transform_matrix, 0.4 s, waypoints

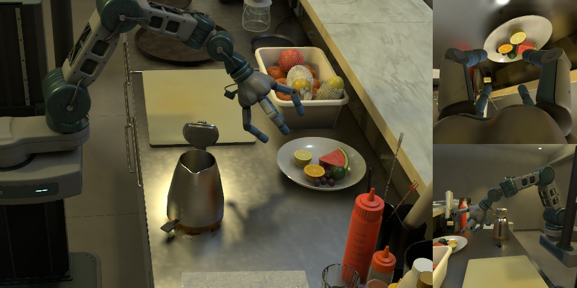R 108 721 155, 34 61 -72, -9 78 61, 98, tips 0 -59 158, 58 0 157, 0 58 157, -58 0 157. Camera 1668 256 1169, -82 15 -56, 15 99 5
matrix: -0.937 -0.093 0.337 0.108 0.140 0.783 0.606 0.721 -0.320 0.615 -0.721 0.155; gripper: 0.098; thumb: 0.000 -0.059 0.158; index: 0.058 0.000 0.157; middle: 0.000 0.058 0.157; ring: -0.058 0.000 0.157

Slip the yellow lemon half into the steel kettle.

matrix: -0.879 -0.215 0.425 0.092 0.041 0.855 0.517 0.804 -0.475 0.472 -0.743 0.104
